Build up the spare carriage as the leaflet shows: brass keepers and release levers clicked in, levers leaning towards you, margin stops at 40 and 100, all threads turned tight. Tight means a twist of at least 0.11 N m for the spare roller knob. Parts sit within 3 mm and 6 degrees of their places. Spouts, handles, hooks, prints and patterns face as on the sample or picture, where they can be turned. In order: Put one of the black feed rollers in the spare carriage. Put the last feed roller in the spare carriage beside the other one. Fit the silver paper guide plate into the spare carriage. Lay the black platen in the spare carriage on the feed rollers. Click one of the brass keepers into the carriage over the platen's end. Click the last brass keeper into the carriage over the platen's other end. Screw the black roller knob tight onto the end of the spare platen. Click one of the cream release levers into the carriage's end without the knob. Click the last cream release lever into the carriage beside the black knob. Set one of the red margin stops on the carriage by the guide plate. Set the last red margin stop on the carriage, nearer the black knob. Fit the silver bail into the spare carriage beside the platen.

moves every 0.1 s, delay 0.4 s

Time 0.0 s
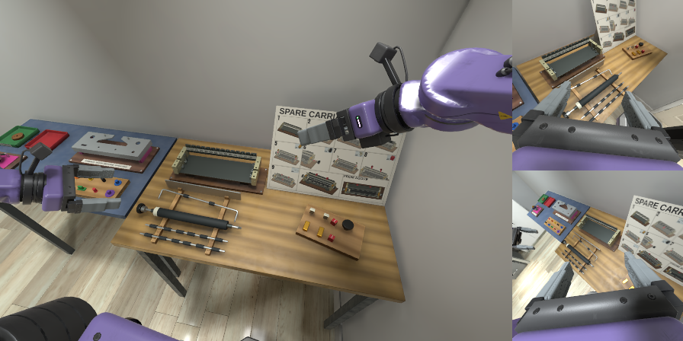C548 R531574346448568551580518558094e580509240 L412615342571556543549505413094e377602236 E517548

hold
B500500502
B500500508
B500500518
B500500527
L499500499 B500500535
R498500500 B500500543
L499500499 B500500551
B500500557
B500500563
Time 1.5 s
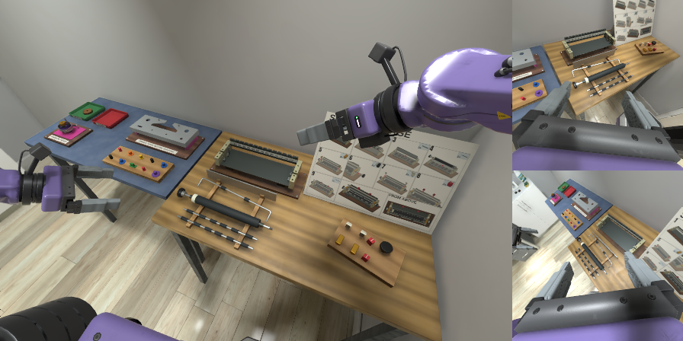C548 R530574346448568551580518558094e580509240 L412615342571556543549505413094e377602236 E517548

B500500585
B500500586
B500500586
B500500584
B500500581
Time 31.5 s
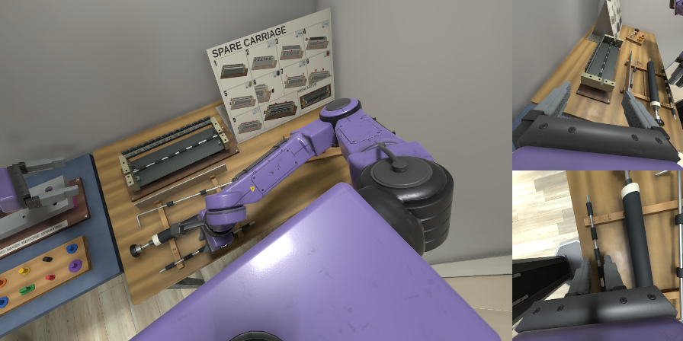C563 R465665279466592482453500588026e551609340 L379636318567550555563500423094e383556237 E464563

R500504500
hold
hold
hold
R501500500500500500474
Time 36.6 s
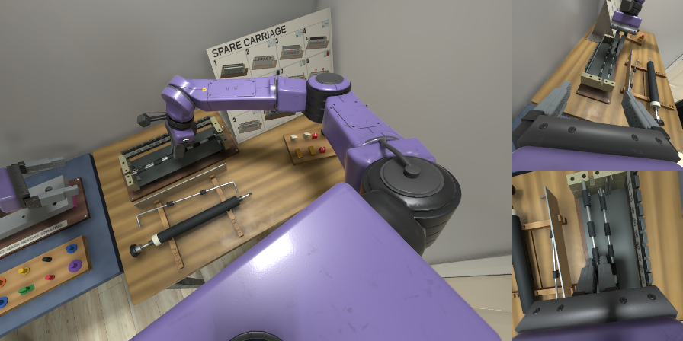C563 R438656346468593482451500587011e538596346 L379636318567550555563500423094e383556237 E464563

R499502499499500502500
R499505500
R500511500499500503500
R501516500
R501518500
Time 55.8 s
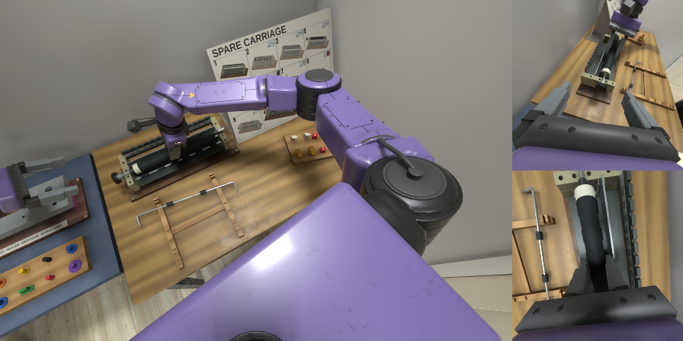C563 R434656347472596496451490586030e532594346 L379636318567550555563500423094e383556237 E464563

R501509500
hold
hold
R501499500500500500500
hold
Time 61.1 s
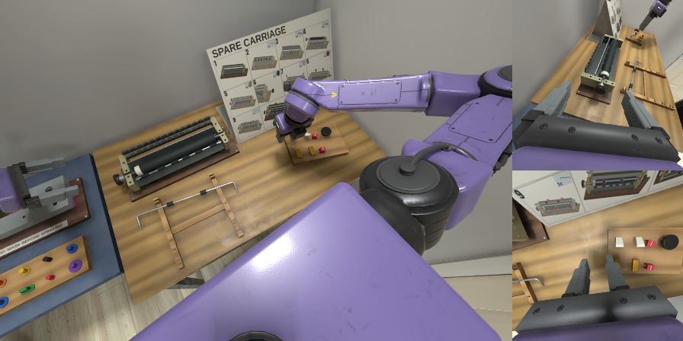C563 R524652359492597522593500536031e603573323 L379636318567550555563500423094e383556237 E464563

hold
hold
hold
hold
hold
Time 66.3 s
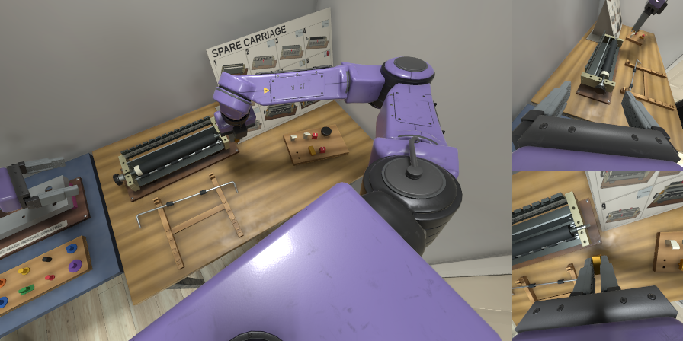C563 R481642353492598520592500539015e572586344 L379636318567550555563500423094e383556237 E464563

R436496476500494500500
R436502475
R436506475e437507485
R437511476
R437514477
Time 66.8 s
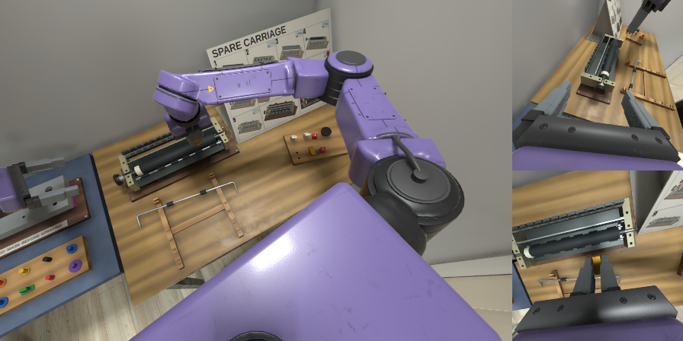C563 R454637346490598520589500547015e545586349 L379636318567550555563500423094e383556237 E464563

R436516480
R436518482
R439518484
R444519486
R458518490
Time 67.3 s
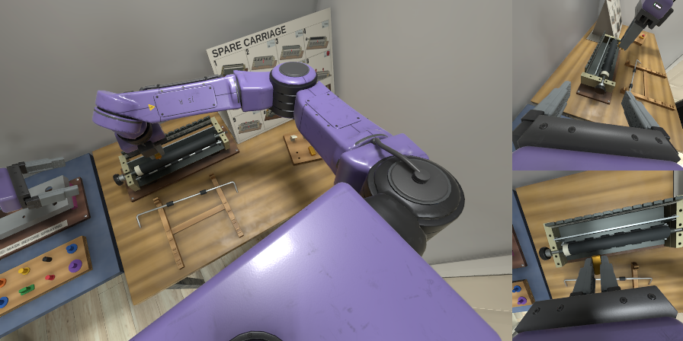C563 R427640336490598519587499549015e518587343 L379636318567550555563500423094e383556237 E464563

R472517494
R486515498
R494513500
R499509501500500501500
hold
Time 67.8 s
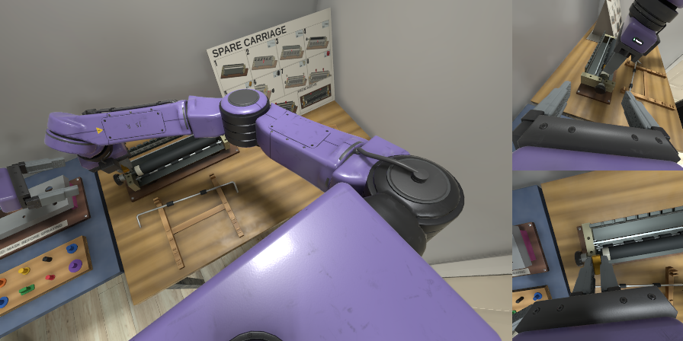C563 R404647330490598519587499549015e495589326 L379636318567550555563500423094e384556237 E464563

hold
hold
hold
hold
hold
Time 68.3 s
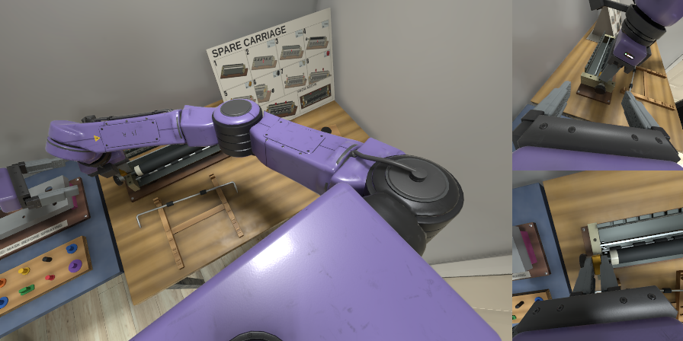C563 R402651330489597520587500549015e491591322 L379636318567550555563500423094e383556237 E464563

R501500501
R501501502
R500502502
R500504501
R500504500
R500505500
R501504499
R501503498
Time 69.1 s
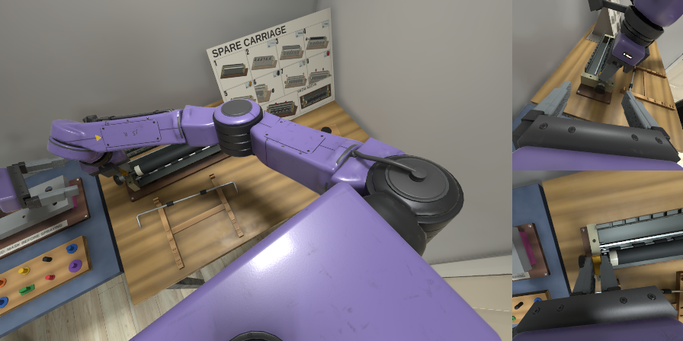C563 R402652331489597520587500549015e492591322 L379636318567550555563500423094e383556237 E464563

R501503499
R500502501
hold
hold
hold
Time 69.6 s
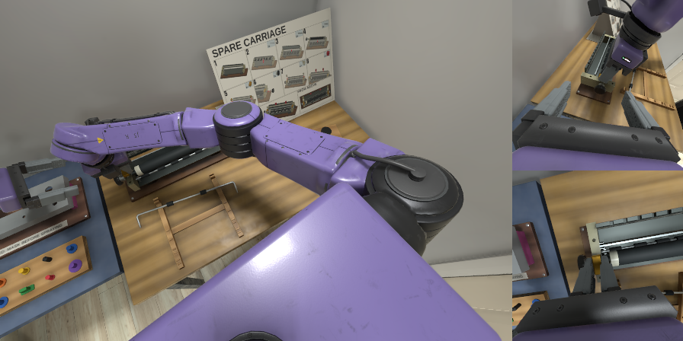C563 R402654330489597520587500549015e492592322 L379636318567550555563500423094e383556237 E464563

R500504501
R500508501
R500512501
R500514502500501499500
R500517502
R499520502499500499500
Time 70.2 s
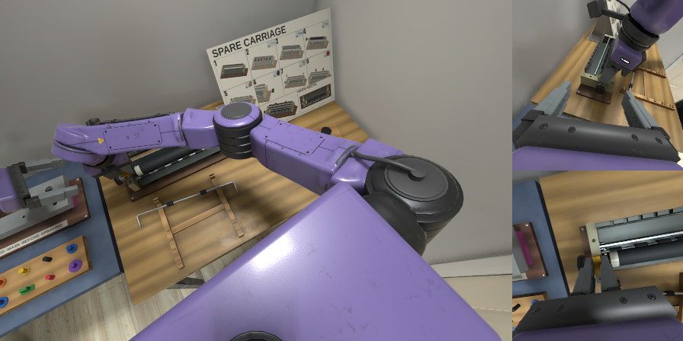C563 R402655330489597519587500549015e492593321 L379636318567550555563500423094e383556237 E464563

hold
hold
hold
hold
hold
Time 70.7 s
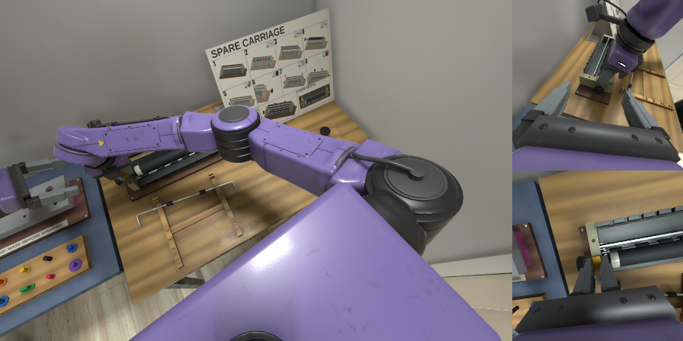C563 R400656332488597520587500549015e489593321 L379635319567550555563500423094e382556238 E464563

hold
R500508502
R500499500
R501496500
hold
R500496500500500500500
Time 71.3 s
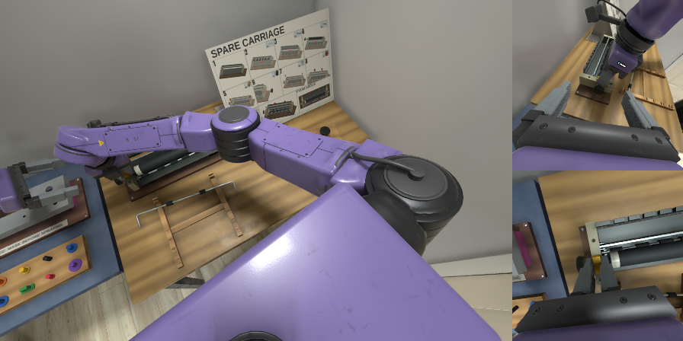C563 R400656331488597520587500549015e489593321 L379635319567550555563500423094e382556238 E464563

hold
hold
hold
R500498500500500500511
R500499500
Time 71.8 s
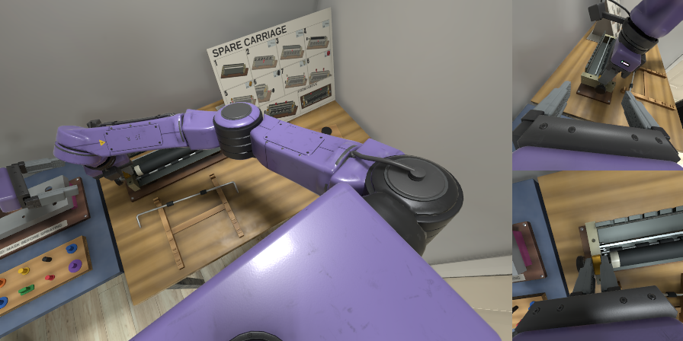C563 R402656330489597520587500549015e492593321 L379636318567550555563500423094e384556237 E464563

hold
hold
hold
hold
hold
hold
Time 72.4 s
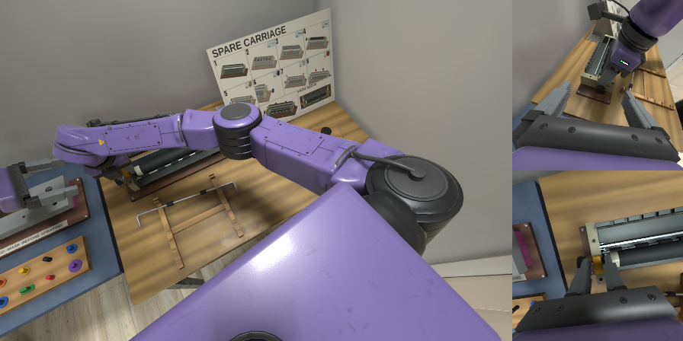C563 R402655330489597520587500549026e491593321 L379636318567550555563500423094e383556237 E464563

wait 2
R501492500
R503482500500500500497
R515470500500496500500
R530463499500491500500e531490536
R540464499500484500500
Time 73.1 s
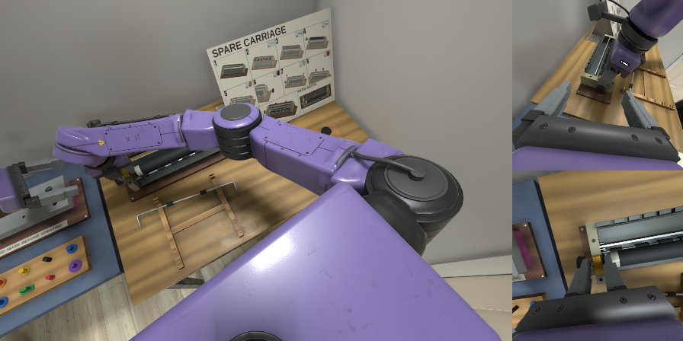C563 R402655330489597520587500549026e491593321 L379636318567550555563500423094e383556237 E464563

R543467499499479500500
R542471499499477499500
R541474498500476499500
R541476497500475499500
R542477497500475499500
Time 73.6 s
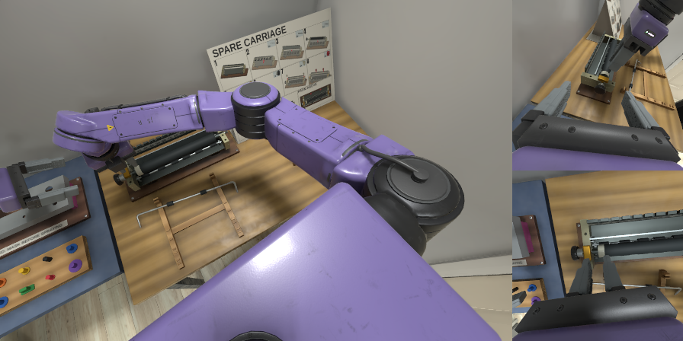C563 R411643330486597519581500558023e500589331 L379636318567550555563500423094e383556237 E464563

R543478497500475499500
R543479497500475499500
R543480497499475499500
R544482497499475499500
R545483496499475499500
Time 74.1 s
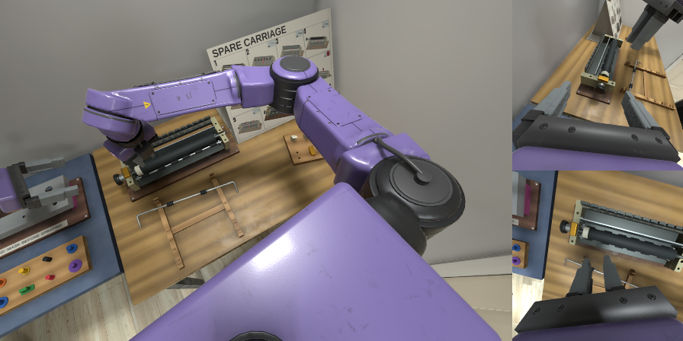C563 R428632329481597513556500583023e518585343 L379636318567550555563500423094e383556237 E464563

R546485496500475500500
R546487496500475500500
R547489496500475500500
R547491496500475499500e547496498
R547493495500475499500e547499495
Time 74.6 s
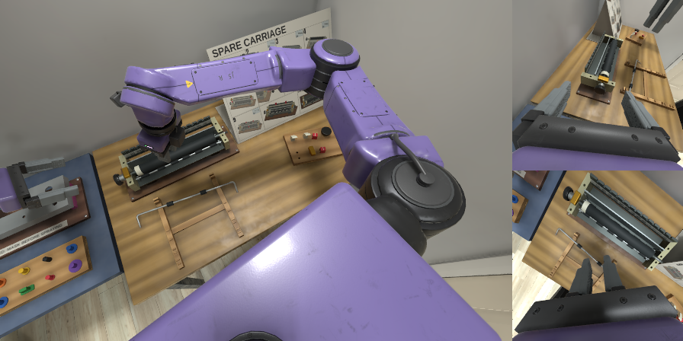C563 R446624328478597505524500597023e536580349 L379636318567550555563500423094e383556237 E464563

R548496496500475499500e548498492
R548499496500475499500
R549502498499475499500
R549503498499475500500
R548506500499475500500
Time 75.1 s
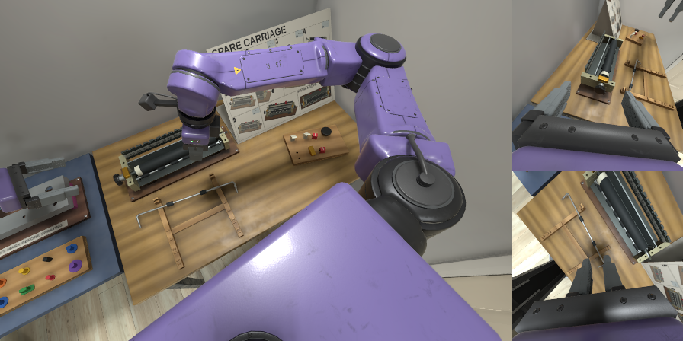C563 R465621326477597498489499599023e556578350 L379636318567550555563500423094e383556237 E464563

R548508501500475500500
R547511503500475499500
R547513505500475499500
R545515507500475499500
R544517509500475499500
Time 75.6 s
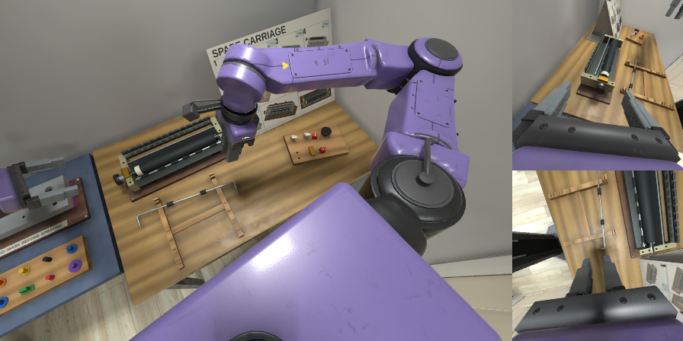C563 R485621325479597490455500589023e577576343 L379636318567550555563500423094e383556237 E464563

R543519512500475500500
R542520514500475500500
R541521516500475500500
R539521518500475499500
R538522520500475499500
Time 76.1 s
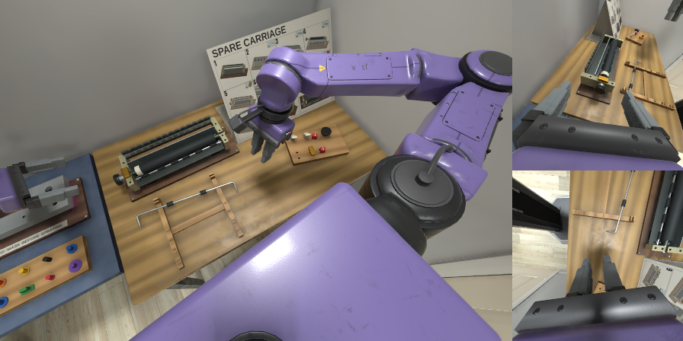C563 R504627328485597483426500567023e595574332 L379636318567550555563500423094e383556237 E464563

R537523522500475499500
R536523524500475500500
R534523525501475500500
R533524526501476500500
R533524526501476499500
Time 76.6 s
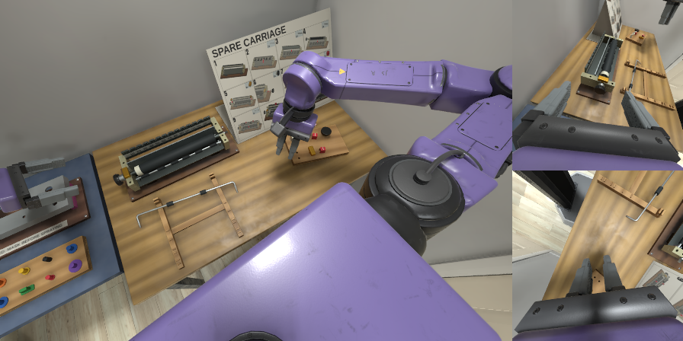C563 R521636335491597479407500537023e604573322 L379636318567550555563500423094e383556237 E464563

R533524528500475499500
R533525529500476499500
R533528532500479500500
R532530533501483500500
R524528525
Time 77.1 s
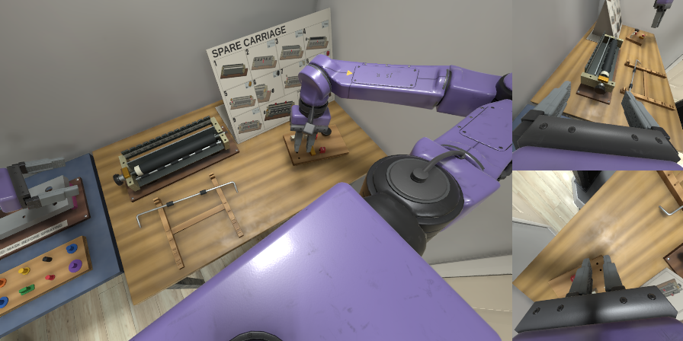C563 R535646345499597478400500502023e607572318 L379636318567550555563500423094e383556237 E464563

R513523514
R505515505
hold
R500502500500500500500
hold
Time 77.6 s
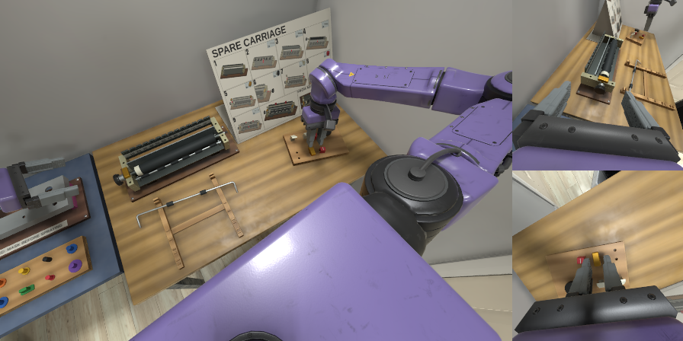C563 R547658357505597478403500477023e605573320 L379636318567550555563500423094e383556237 E464563

hold
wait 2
R500505500
R500512499
R500520499500501500500
R500525500
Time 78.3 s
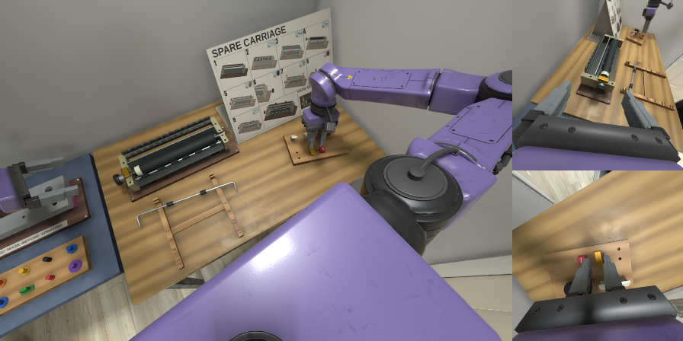C563 R548661358505597478403500477023e605574321 L379636318567550555563500423094e383556237 E464563

R500523500
R500517500
R500510500
hold
R500501500
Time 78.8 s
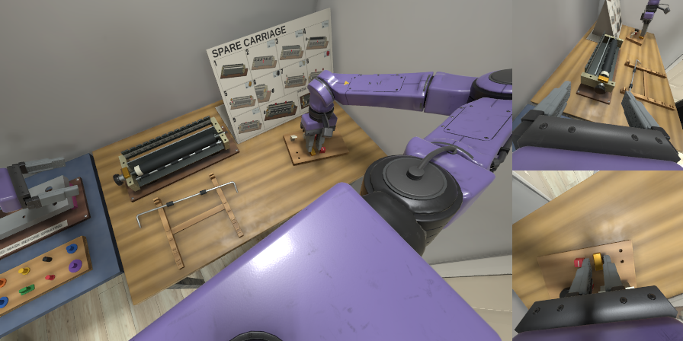C563 R548667358505597478403500477023e603575323 L379636318567550555563500423094e383556237 E464563

hold
R500500500500500500477
R500500500
hold
hold
R500498500
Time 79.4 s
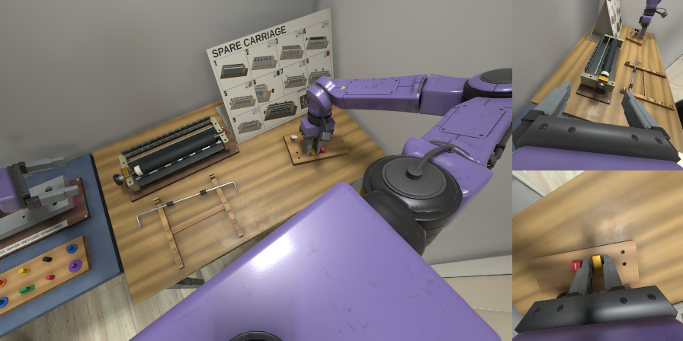C563 R548671358505597478403500478023e602576324 L379636318567550555563500423094e383556237 E464563

R500492500
R500485500
R500482500
R500482499
R500488500
hold
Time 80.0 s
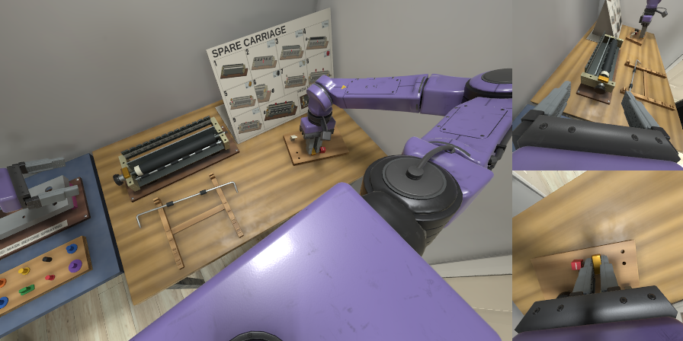C563 R548669358505597478403500478015e602576324 L379636318567550555563500423094e383556237 E464563

hold
hold
R496490499500501500500
R492481498500504500500
R486470496500510500500
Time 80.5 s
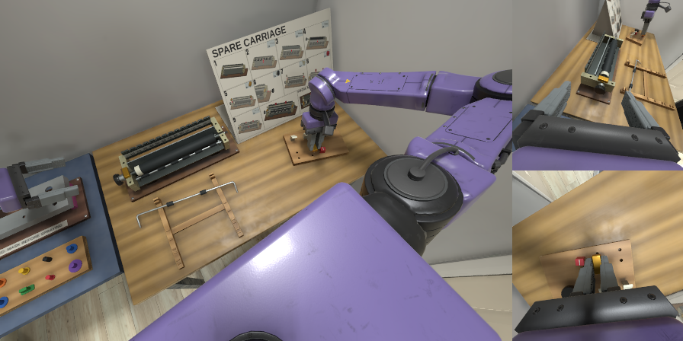C563 R548664358505597478403500478015e604575322 L379636318567550555563500423094e383556237 E464563

R482465495500517500500
R480464495500522500500
R480466496500524500500
R480468496499524500500
R481469496499524500500
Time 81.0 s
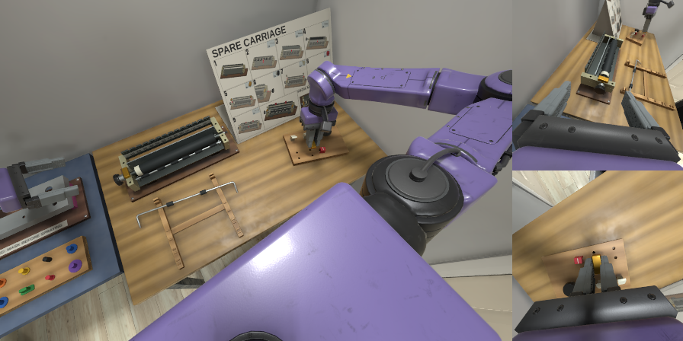C563 R545658357503597478401500484015e604574321 L379636318567550555563500423094e383556237 E464563

R481469496499524500500
R481470497500525500500
R480470496500525500500
R480470496500525500500
R480470496500524500500
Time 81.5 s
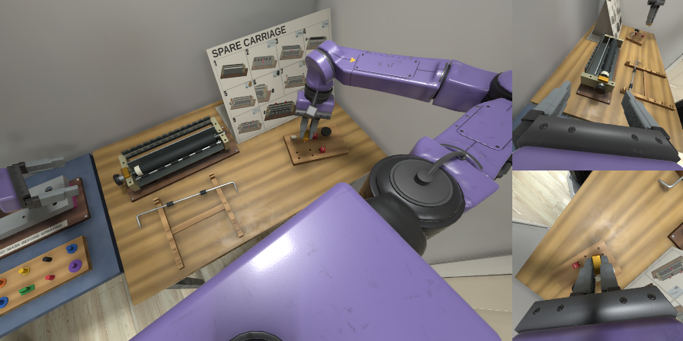C563 R537644356496597478402500518015e605573320 L379636318567550555563500423094e383556237 E464563

R480470497500524500500
R479471497500524500500
R478471497500524501500
R477472497500524501500
R476473497500524500500
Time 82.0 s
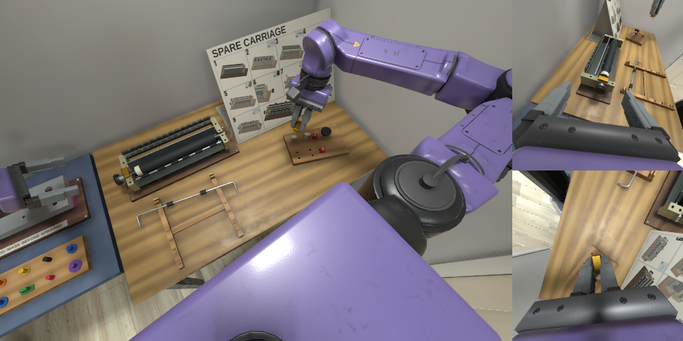C563 R528631354489598481414500551015e605573320 L379636318567550555563500423094e383556237 E464563

R474476498500524500500
R471478500500525500500
R469482502500525501500
R467484504500525501500
R467488506500524501500
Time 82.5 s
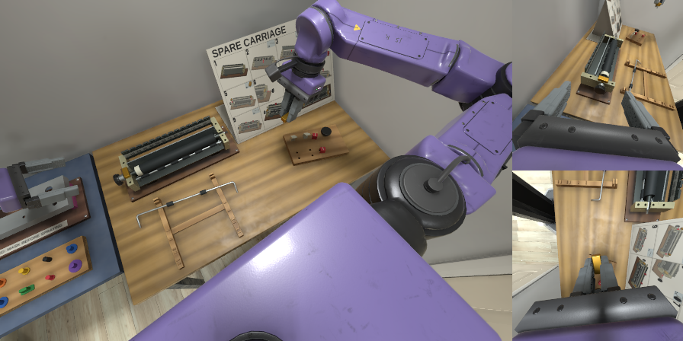C563 R519619353483598486437500578015e604572322 L379636318567550555563500423094e383556237 E464563

R466491507500524500500
R465495508500524500500
R465498510500525500500e474501522
R466501511500525500500e473502520
R466503511500525501500e472504519
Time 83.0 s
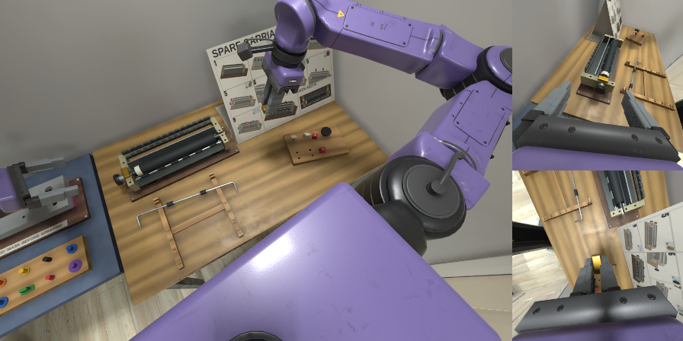C563 R506612355479597493468500595015e597571330 L379636318567550555563500423094e383556237 E464563

R467505511500524501500
R468508512501524501500
R469512512501524500500
R471516511500525500500
R473520510500525500500
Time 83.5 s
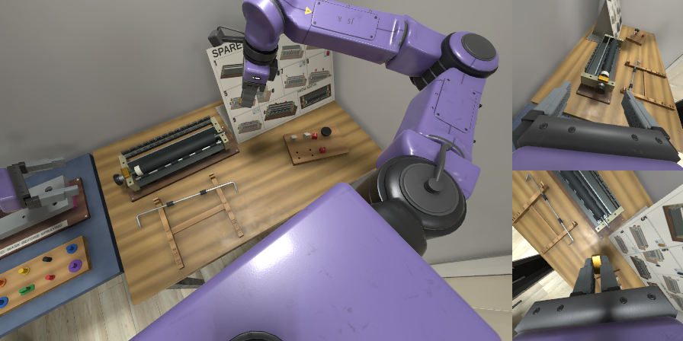C563 R492612359478598500503500600015e586571339 L379636318567550555563500423094e383556237 E464563

R475522510500525501500
R479525509501524500500
R482528508501524500500
R485530507501524500500
R487532506500524501500
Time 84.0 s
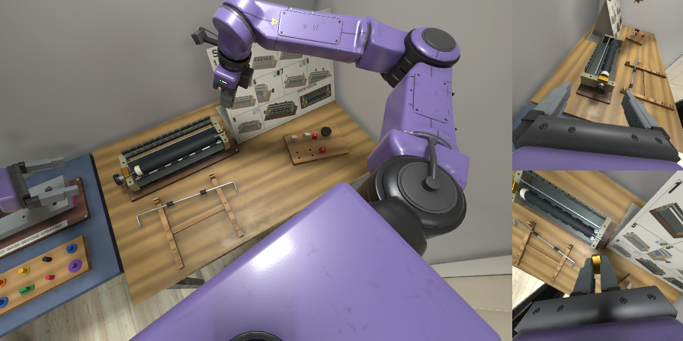C563 R479618364480598508538500593015e574573345 L379636318567550555563500423094e383556237 E464563

R490533505500524501500e484516503
R493535504500524500500e485517502
R495537503500524500500e487518501
R497539502500522500500e488518500
R498537501501515500500e492518499
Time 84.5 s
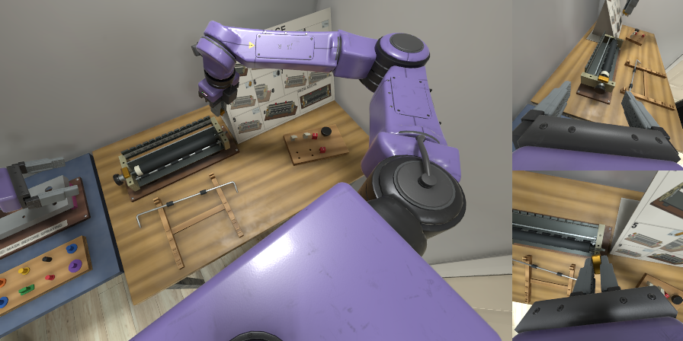C563 R472630367484597515568500574015e565577348 L379636318567550555563500423094e383556237 E464563

R499531500501509500500
R500523500
R500516500
R500509500
hold
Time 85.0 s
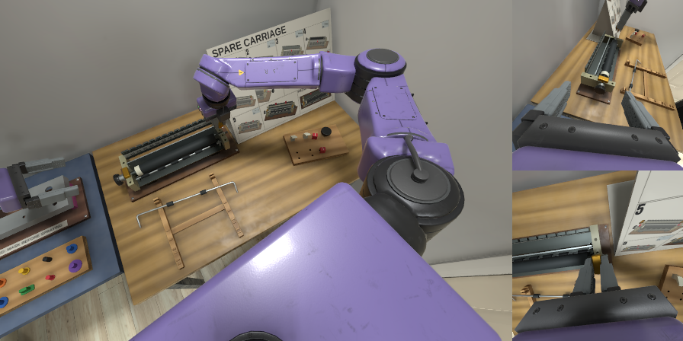C563 R470646368489598519586500551015e560584348 L379636318567550555563500423094e383556237 E464563

hold
hold
hold
hold
hold
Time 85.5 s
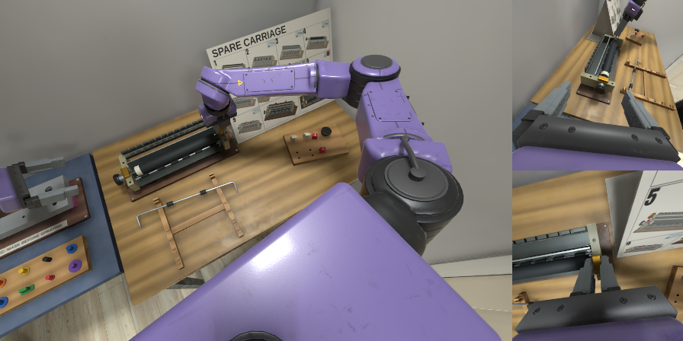C563 R470652368489597520587500549015e559587348 L379636318567550555563500423094e383556237 E464563

R500502501
R500504501
R500505501
R500505500
R501504499
R501503498
R501503499
hold
R500502501
